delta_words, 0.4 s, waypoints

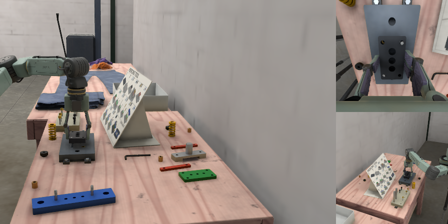R -316 435 1309, 0 100 0, 98 0 20, 58. Base. Camera 497, 1 25 97, 100 -4 0

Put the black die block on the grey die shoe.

R down 20 tipaway 0 close 9 B500500500
